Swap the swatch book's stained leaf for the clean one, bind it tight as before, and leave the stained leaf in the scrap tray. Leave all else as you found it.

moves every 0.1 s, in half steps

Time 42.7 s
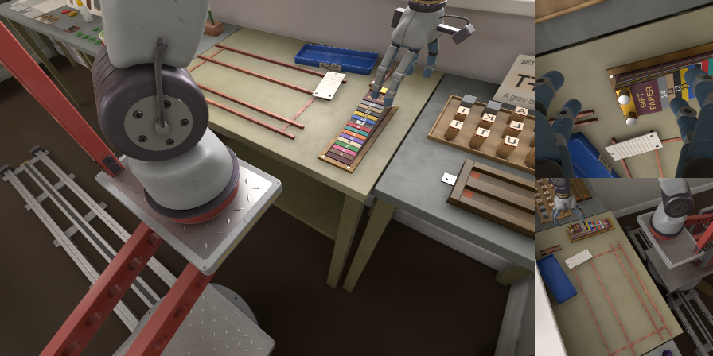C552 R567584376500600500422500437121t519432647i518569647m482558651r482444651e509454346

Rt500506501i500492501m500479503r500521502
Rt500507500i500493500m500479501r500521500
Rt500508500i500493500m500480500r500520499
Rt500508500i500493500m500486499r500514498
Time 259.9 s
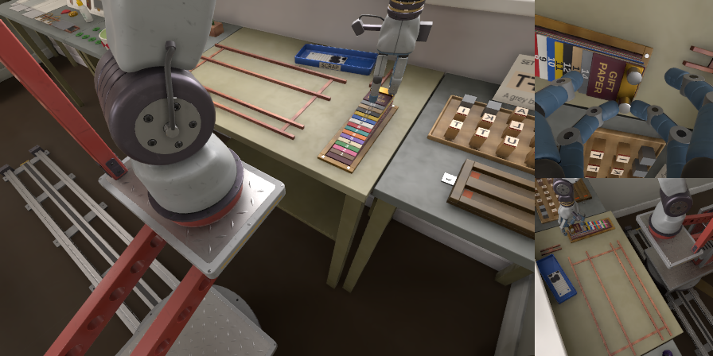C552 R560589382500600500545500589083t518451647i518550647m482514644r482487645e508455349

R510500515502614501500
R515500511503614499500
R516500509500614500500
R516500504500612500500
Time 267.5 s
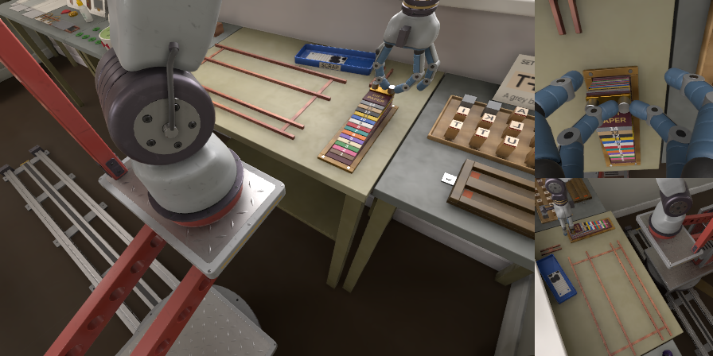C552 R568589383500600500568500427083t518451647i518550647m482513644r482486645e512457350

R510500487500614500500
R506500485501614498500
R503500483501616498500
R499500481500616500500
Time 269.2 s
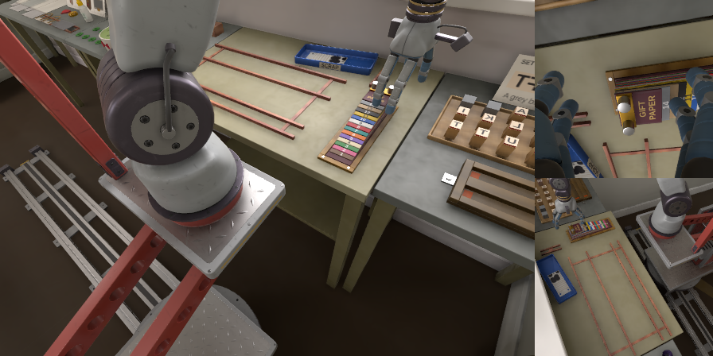C552 R567589377500600500429500429126t518429648i518573647m482566649r482433649e512456347

hold
hold
Rt501500500
R500498500500496500500t500509500i500496500m500497499r500503499
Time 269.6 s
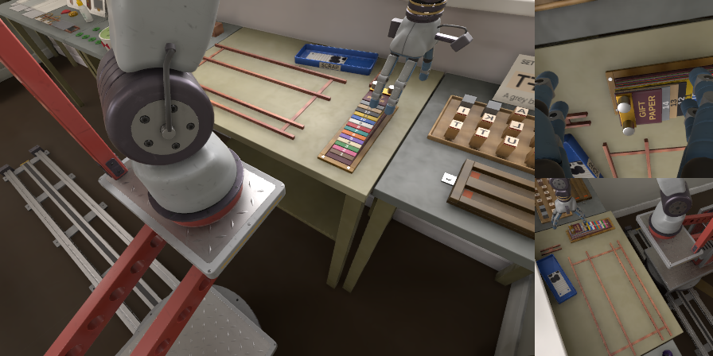C552 R567589377500600500429500429126t518425647i518574647m482573647r482427647e512456347

R498492499500488500500t500513500i500493500m500494500r500506500
R495488497500466500500t500511500i500490500m500491500r500509500
R491488495500436500500t500508500i500490500m500490500r500509500
R491490492500410500500t500506500i500490500m500490500r500510500
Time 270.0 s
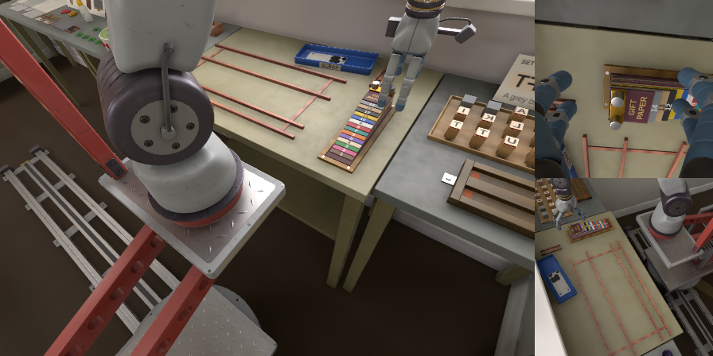C552 R566587376500600500449500414108t518440647i518563647m482563647r482437647e510455346

R490494490500396500500i500490499m500490499r500510499
R491498488498388499500t500504499i500490499m500490499r500510499
R495500488498386499500t500505500i500490500m500489500r500510500
R500498488498384499500t500507500i500490499m500489498r500510499
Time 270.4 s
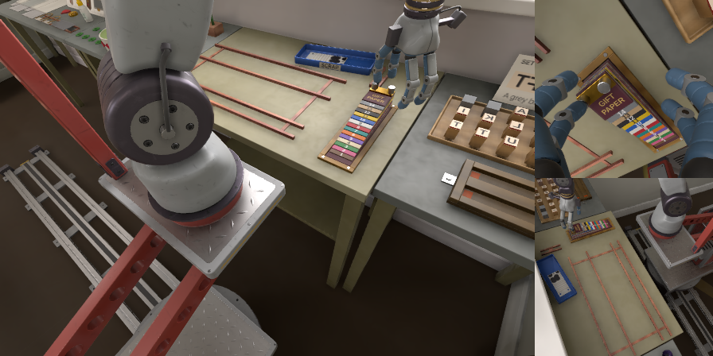C552 R565586374501600500524500403089t518446647i518551646m482550646r482448646e509454344

R503500490499384502500t500508500i500489494m500489494r500499500
R506500494499384502500t500508500i500489489m500489489r500497500
R507502495500386500500t500508497i500489487m500490487
R508500498501386498500t500508493i500490490m500490490r500498500
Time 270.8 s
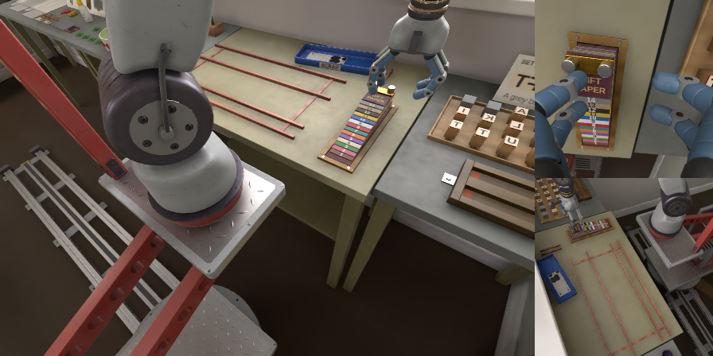C552 R566586372500600500592500461059t518458645i518533634m482533634r482449646e509454344

R511502501498384499500t500508490i500490495m500490495
R513502505498384499500t500508488i500490498m500490498
R513502510500384500500t500509491i500494499m500495500
R510502510500386500500t500508495i500494499m500495500
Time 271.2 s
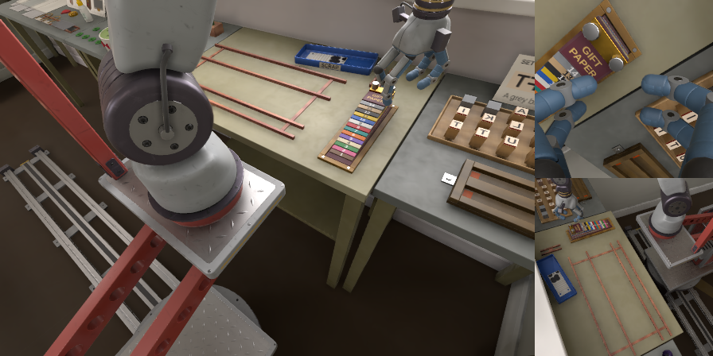C552 R568586373500600500591500541038t518470632i518523631m482523631r482448646e511455344

R508504514500386500500t500506498
R508504518500384500500t500505499
R504504521498384499500t500504500i500499500
R499506522498388499500t500504500
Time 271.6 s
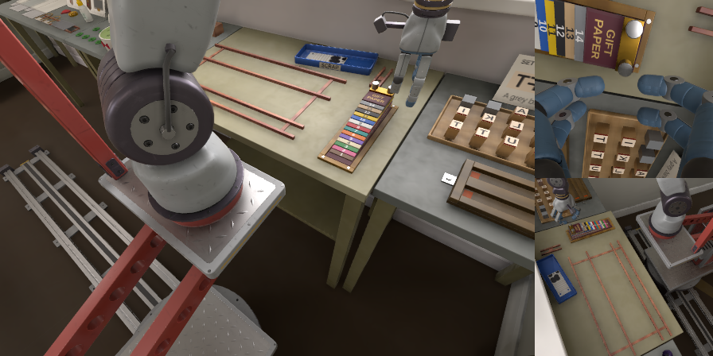C552 R569587377500600500532500595029t518476630i518520630m482521631r482448646e512456346

R496508523500392500500t500504499i500498499m500497499r500505500
R496510519500408500500t500509496i500488494m500488494r500523499
R497508514500434500500t500500501i500500501m500501500r500503500
R498506508500462500500t500499502i500504502m500504502r500499500
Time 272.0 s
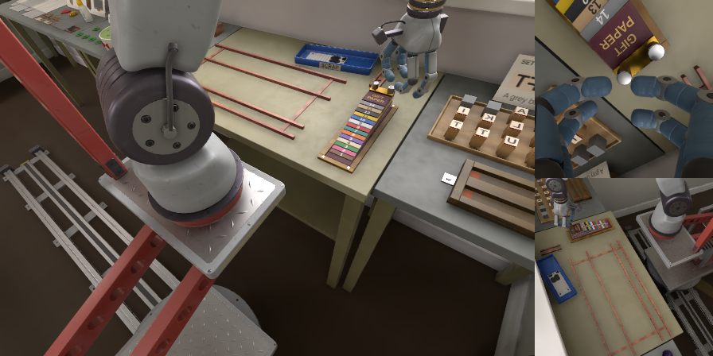C552 R569589381500600500474500597019t518481630i518516629m482516629r482459647e513457349

Rm500506503r500498496
Ri500503501r500506492
R500500500500500500500r500509488
Rr500509488
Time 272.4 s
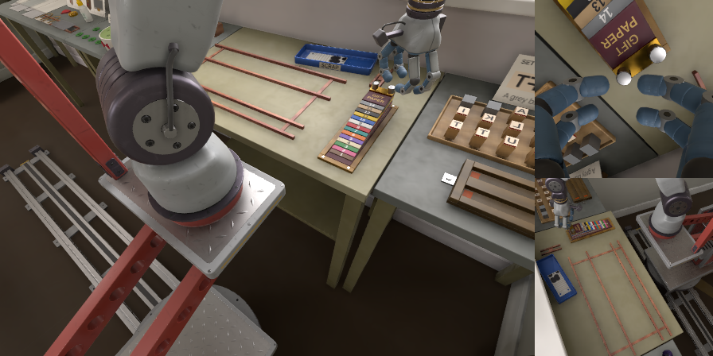C552 R569589381500600500471500596025t518480631i518520631m482520631r482465636e513458349

R500502500r500509492
R500510500r500509496
R498518499r500510499
R498520499r500505500
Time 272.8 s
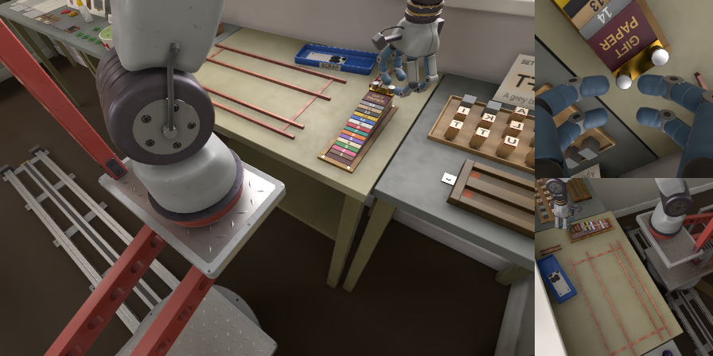C552 R568591381500600500471500596025t518480631i518520631m482520631r482477631e514458350

R500516500t500499500i500499500m500499500r500503500
Rt500506496i500488494m500488494r500511495
Rt500500499i500501500m500501500r500502500
Rt500499501i500503501m500503501
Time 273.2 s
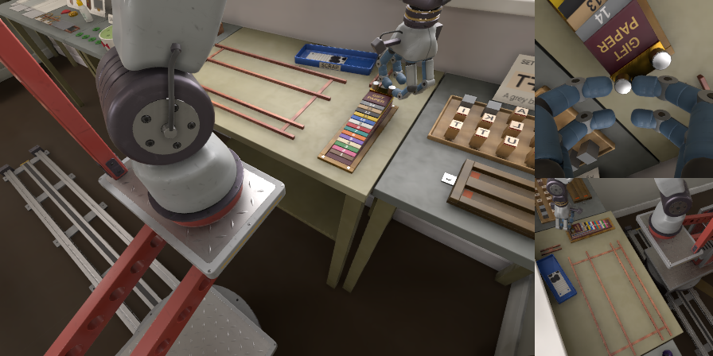C552 R569593381500600500471500596016t518483629i518515628m482514628r482483628e515459350

Ri500506503m500506503
Ri500502501
hold
R498500499
hold
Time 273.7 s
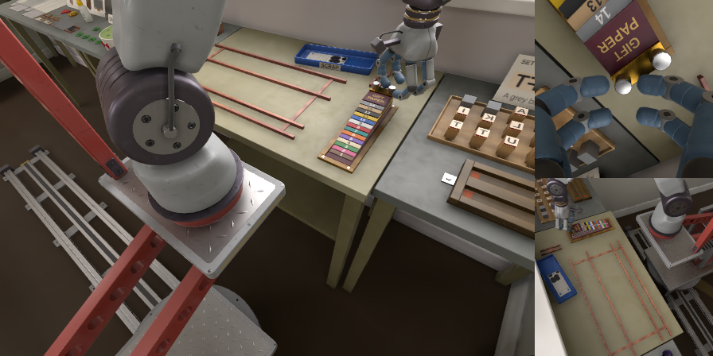C552 R568593381500600500471500596024t518480631i518520631m482520631r482480631e515459350

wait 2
Rt500504500i500497500m500497500r500503500
Rt500506500i500495500m500495500r500505500
Ri500495500m500495500r500505500
Rt500503500i500495500m500495500r500505500
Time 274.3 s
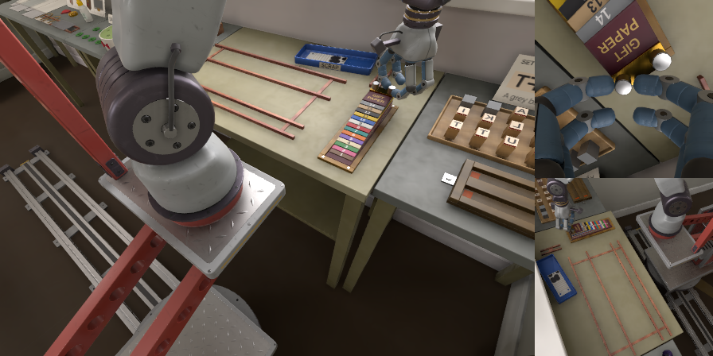C552 R568593381500600500471500596017t518484631i518517631m482517631r482483631e515459350

Rt500500499i500495500m500495500r500505500
Rt500498500i500499500m500495500r500505500
Rm500495500r500505500
Rm500495500r500505500
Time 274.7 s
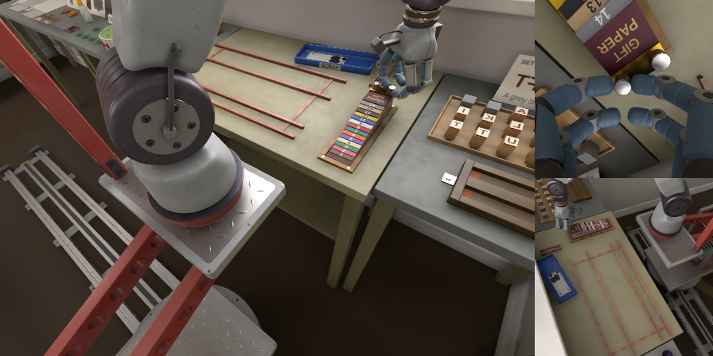C552 R568593381500600500471500596014t518484631i518514631m482511631r482489631e515459350

Rm500495500r500505500
Rm500495500r500505500
Rt500508496i500490494m500492494r500508494
Rt500515491i500479487m500482486r500518486
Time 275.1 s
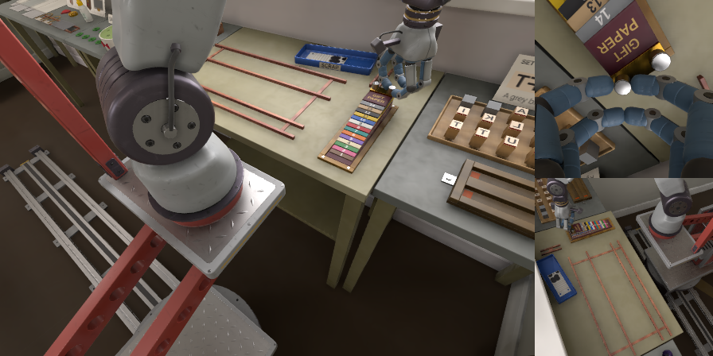C552 R568593381500600500471500596012t518485630i518513630m482506631r482494631e515459350

Rt500520486i500472478m500475476r500525476
Rt500518487i500473479m500475478r500525478
Rt500519487i500471479m500474479r500525479
Rr500525480
hold
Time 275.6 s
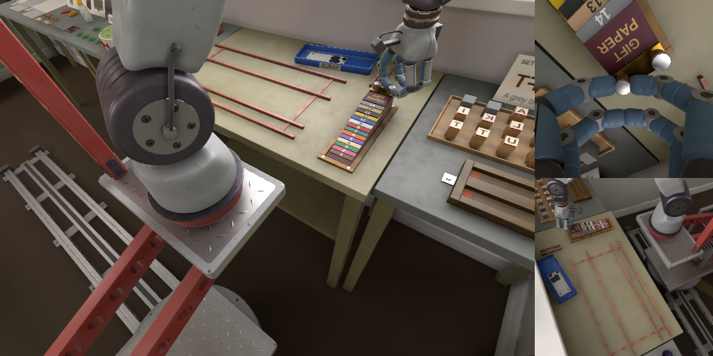C552 R568593381500600500471500596009t518487630i518512630m482505629r482495629e515459350

hold
R501500498500514500500
R501502494500530500500
R501502494500538500500
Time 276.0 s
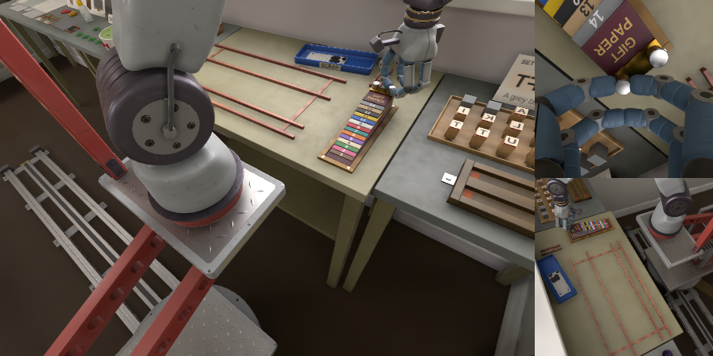C552 R569593380500600500484500599009t518487630i518512630m482505629r482494629e515459350

R501502494500538500500
R499502493500536500500
R498502495500534500500
R500502496500522500500
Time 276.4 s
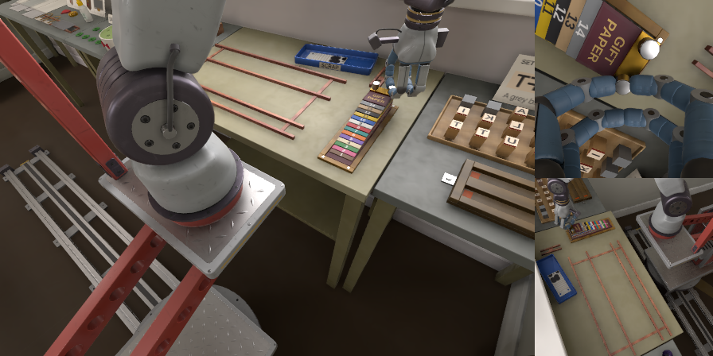C552 R569593379500600501509499600009t518487630i518512630m482505629r482494629e515459349

hold
hold
R499502497498512499500
R498502496498524499500
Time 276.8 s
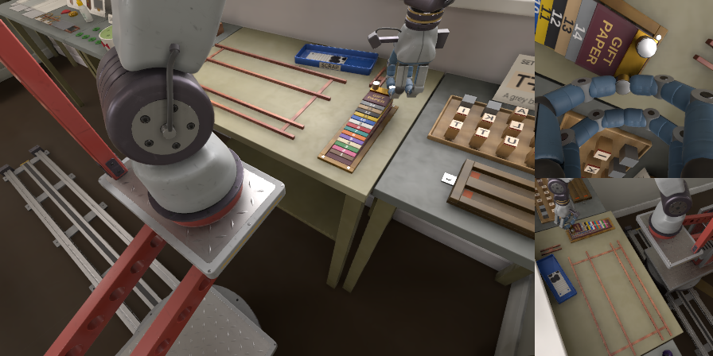C552 R569593379500600500516500599009t518487630i518512630m482505629r482494629e515459349

R498502495500530500500
R498502495500532500500
R498502495499532502500
R498502495499528502500
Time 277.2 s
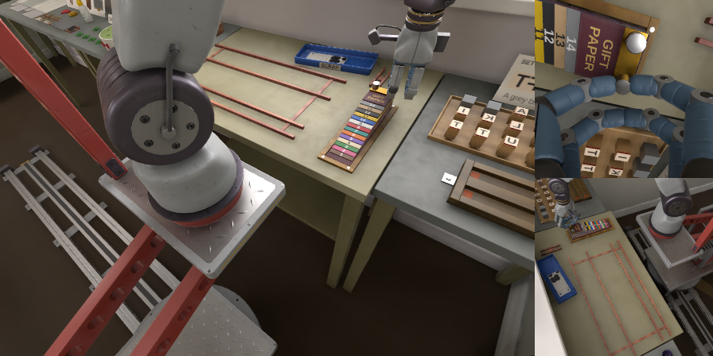C552 R568593378500600500538500593009t518487630i518512630m482505629r482494629e515459349

R498502496500518500500
hold
hold
R499502497500512500500
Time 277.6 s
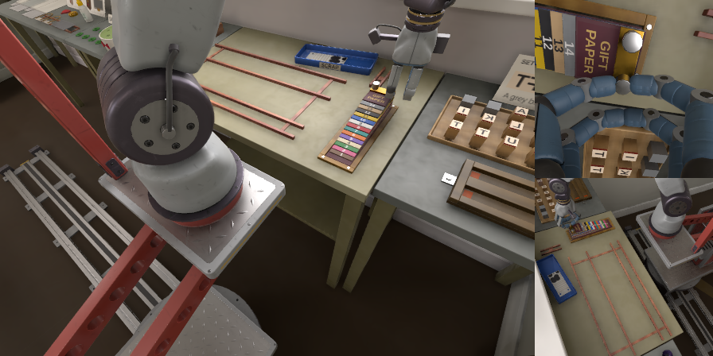C552 R568593378500600500544500590009t518487630i518512630m482505629r482494629e515458348

R498502496500524500500
R498502496500530500500
R498502496499530502500t500519487i500471477r500526479
R498502496499530502500
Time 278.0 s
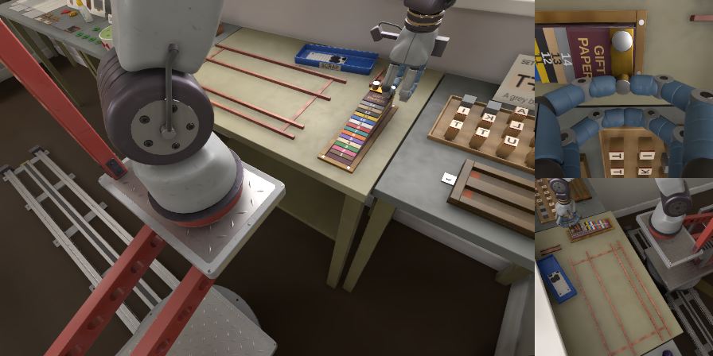C552 R568593377500600500562500579009t519487630i518512630m482505629r482495629e515458348

R498502496500528500500
R498502496498518499500
hold
hold
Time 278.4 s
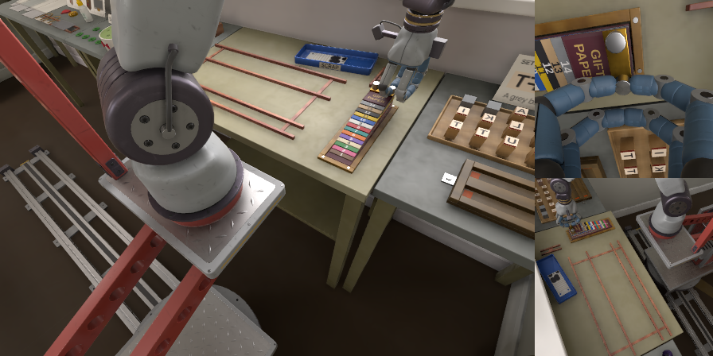C552 R567593376500600500570500572009t519487630i518512630m482505629r482495629e514458348

R500502500500500500500
R498502499500502500500
R499502497500514500500
R498502496500526500500
R496502495500532500500
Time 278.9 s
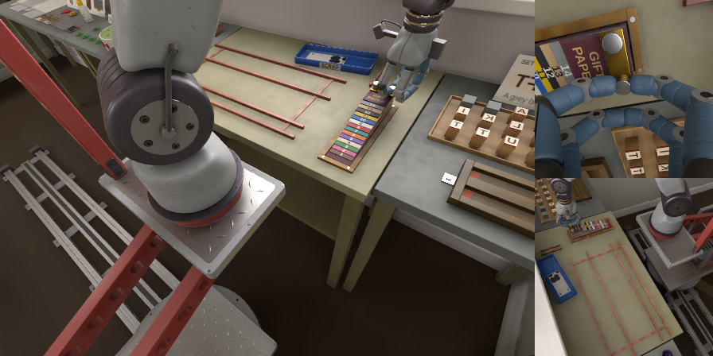C552 R567593376500600500574500567010t518487630i518512630m482505629r482495629e514458348

R496502495500532500500
R498502496500522500500
hold
hold
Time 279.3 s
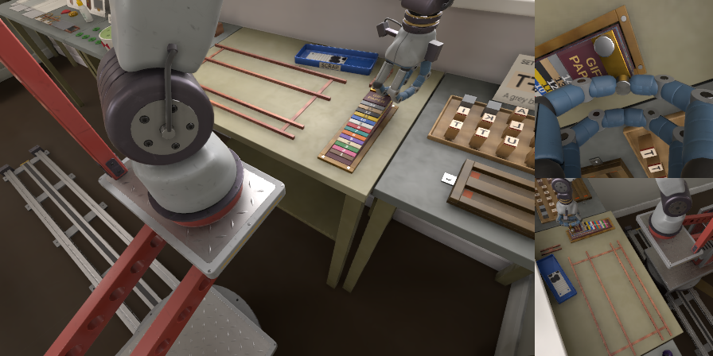C552 R567593376500600500585499553010t518487630i518513631m482505629r482495629e514457348

Rt500515490i500476483m500480484r500521485
Rt500505497i500491495m500492495r500508495
Rt500499500i500499500m500499500r500501500
Ri500501500m500501500r500499500
Rt500499500
Rt500499500i500501500m500500499r500500499
R500502500t500497500i500502500m500502499r500498499
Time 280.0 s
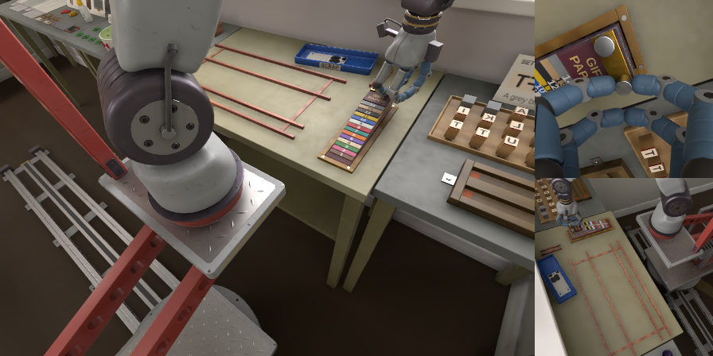C552 R567593376500600500585500553014t518485630i518515631m482507630r482493630e514458348

Rt500493500i500506500m500508500r500492500
Rt500492500i500509500m500513501r500488501
Rt500496500i500506500
Rt500501500i500501499
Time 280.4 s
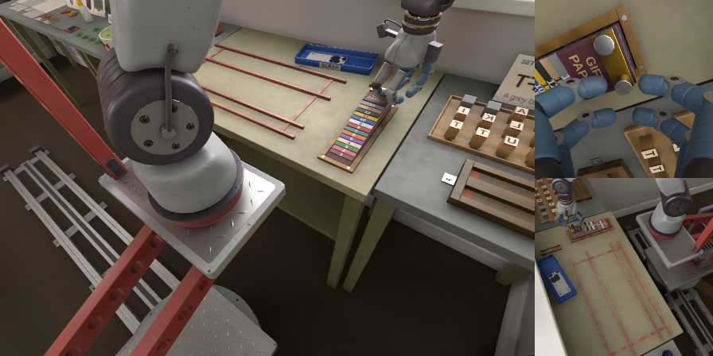C552 R567593376500600500585500553027t518478630i518521631m482516630r482484630e514458348

Rr500497500
Ri500498500
Rr500499500
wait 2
R500494500
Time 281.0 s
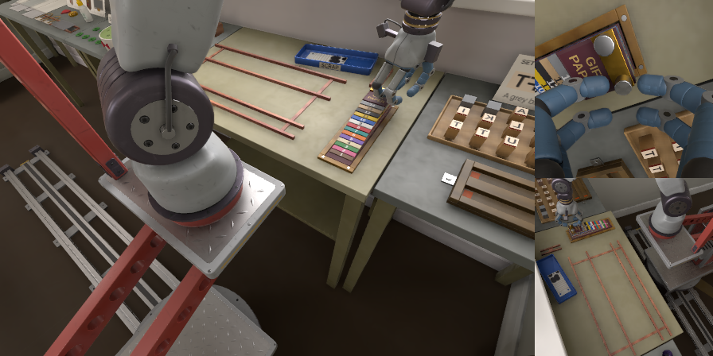C552 R567593376500600500585500553025t518480630i518520631m482520631r482480630e514458348

R498486499500502500500
R496480500500514500500
R492478502500532500500
R484482505500560500500
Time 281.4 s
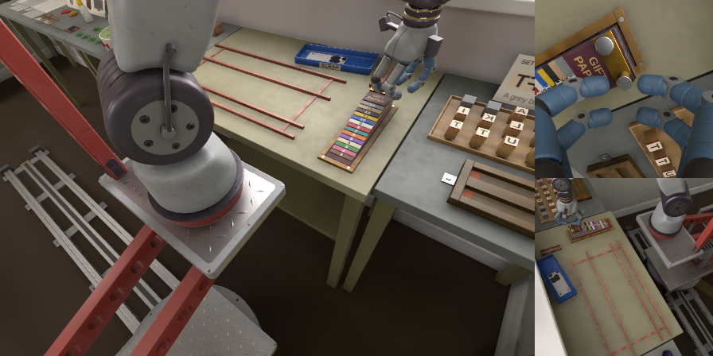C552 R566590376500600500588500547025t518480630i518520631m482520631r482480630e511456347

R474490509502586501500
R468496512502602501500
R467500514501608503500
R467500518499612502500
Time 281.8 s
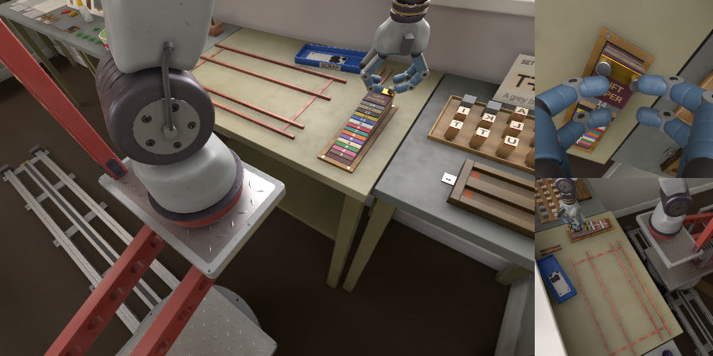C552 R560588378500600500597500477025t518480630i518520631m482520631r482480630e508454347

R468500521500612500500
R471502523500604500500
R478506519502592501500
R484514516502566501500
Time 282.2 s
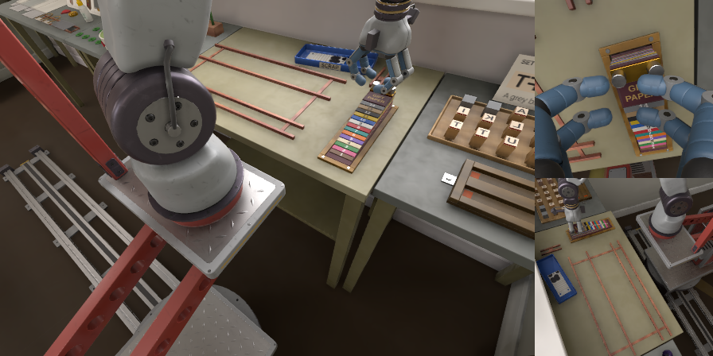C552 R554589382500600500563500422025t518480630i518520631m482520631r482480630e505453349

R491520508500540500500
R497520505500518500500
R499514502500506500500
R500508500
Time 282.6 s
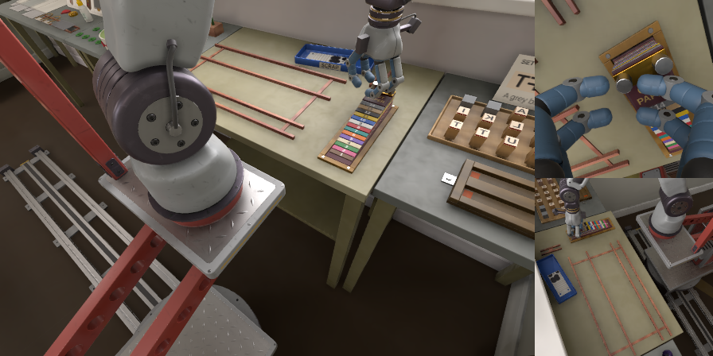C552 R553592384500600500540500409025t518480630i518520631m482520631r482480630e506455351

hold
hold
hold
Rt500503500i500496500m500496500r500503500
Rt500505500i500495500m500495500r500505500
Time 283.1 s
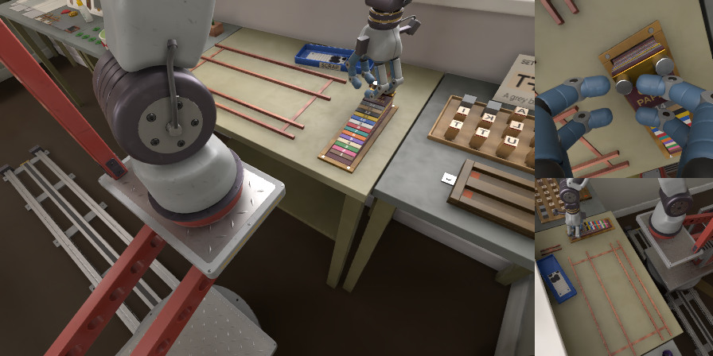C552 R553593383500600500541500409021t518482630i518518631m482518631r482481630e507455351

Ri500495500m500495500
Rt500503500i500495500m500495500r500505500
Rt500503500i500495500m500495500r500505500
Rt500503500i500500499m500495499r500505500
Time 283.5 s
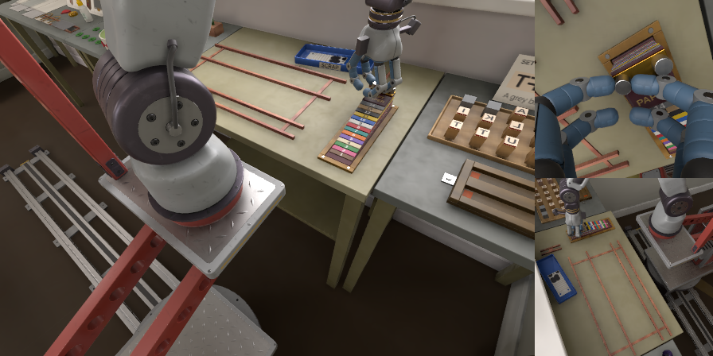C552 R553593383500600500541500409013t518486631i518514631m482512631r482487630e507455351

Rt500498500i500501499m500495500r500505500
Rm500495500r500505500
Rm500495500r500505500
Rm500495500r500505500
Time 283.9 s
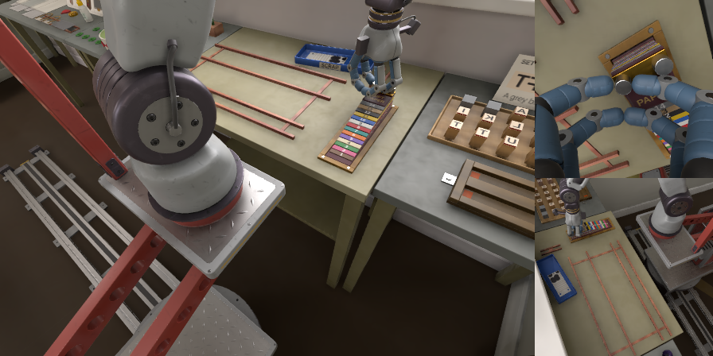C552 R553593383500600500541500409016t518484631i518515631m482507631r482492631e507455351

Rt500506498i500494497m500495497r500505497
Rt500514493i500482490m500484488r500516488
Rt500519488i500473481m500475478r500524479
Rt500519487i500473480m500474477r500526478
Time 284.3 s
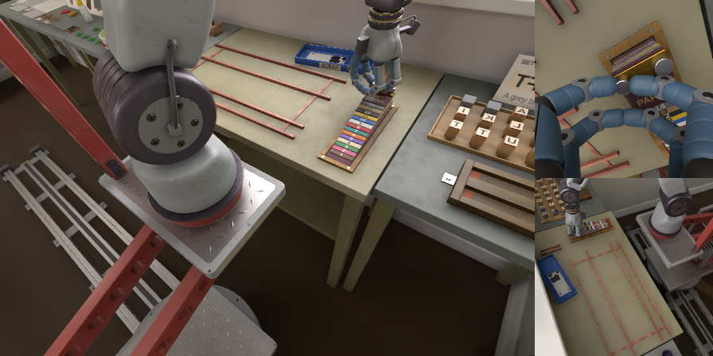C552 R553593384500600500541500409009t518488630i518513630m482505629r482495629e507455351

Rt500519487i500472479m500474478r500526479
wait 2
R499500502500516500500
R498500503500530500500
R499502506500536500500
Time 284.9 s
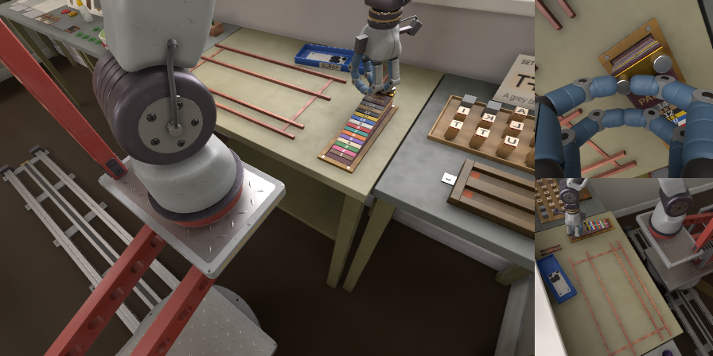C552 R553593384500600500534500406009t518488630i518513630m482505629r482495629e507455352

R499502506500538500500
R499502506500538500500
R500502504502534501500
R501502503502522501500
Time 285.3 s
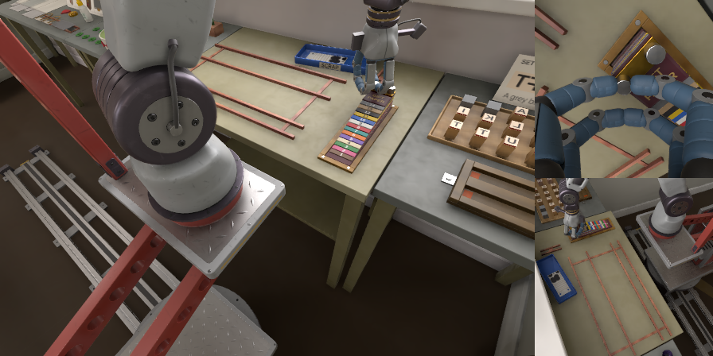C552 R552593385500600500505500400009t518488630i518513630m482505629r482495629e507455352

R499502502
hold
hold
R501502503500514500500
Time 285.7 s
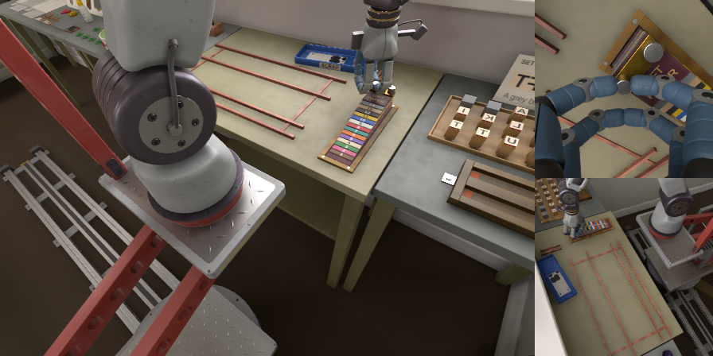C552 R552593385500600500501500400009t518488630i518513630m482505629r482495629e507455352

R500502504500528500500
R502502505500536500500
R502502505500536500500
R502502505500536500500
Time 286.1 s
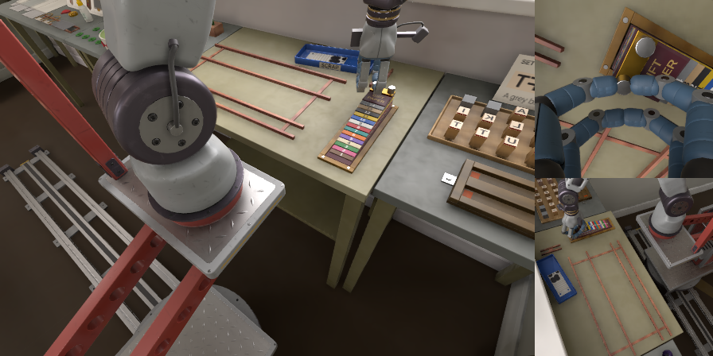C552 R552593386500600500481500402009t518488630i518513630m482505629r482495629e507455353

R502502505502534501500
R500502504502522501500
R501502503500510500500
hold
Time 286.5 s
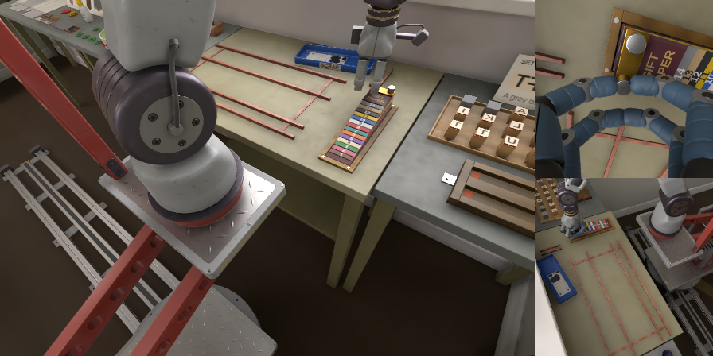C552 R553593387500600500463500407009t518488630i518513630m482505629r482495629e507455353

hold
R501502503502514501500
R502502504502528501500
R503502506500534500500
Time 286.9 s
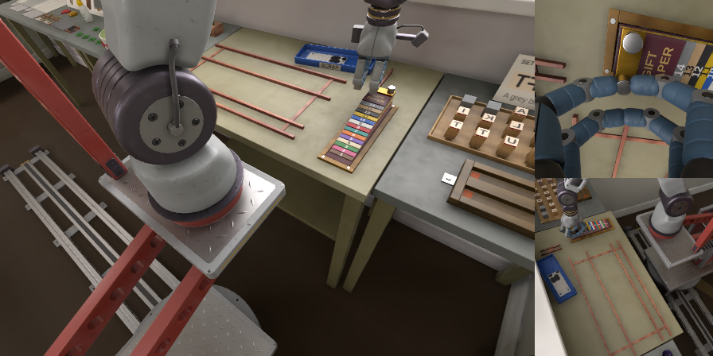C552 R553593387500600500453500412009t518488630i518513630m482505629r482495629e507456353

R503502506500534500500
R503502506500536500500
R502502504500534500500
R501502503500522500500
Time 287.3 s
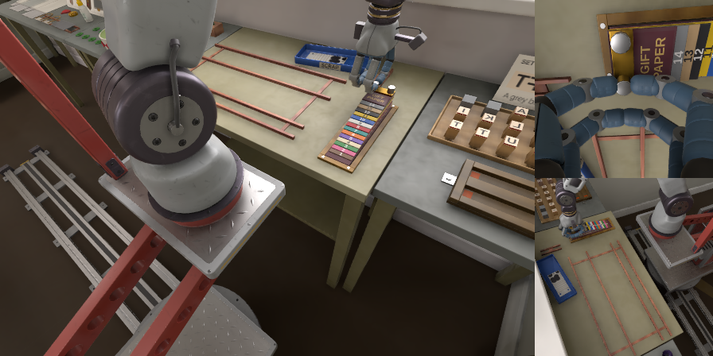C552 R554593388500600500433500425010t518488630i518513630m482505629r482495629e507456354

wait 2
Rt500515490i500477484m500479484r500521485
Rt500505497i500491496m500492496r500508496
Rt500499500i500499500m500499500r500501500
Ri500501500m500501500r500499500
Rt500499500
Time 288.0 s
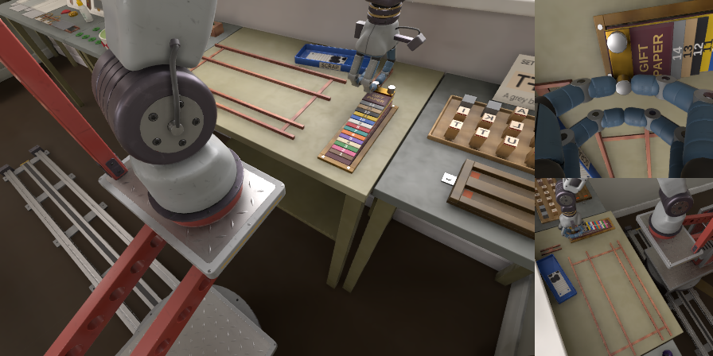C552 R554593388500600500431500428012t518486630i518515631m482507630r482493630e507456354

Rt500499500i500501500m500500499r500500499
R500502500t500497500i500503500m500502499r500498499
Rt500494500i500507500m500508500r500492500
Rt500492500i500510500m500513501r500488501
Rt500496500i500506500m500511501
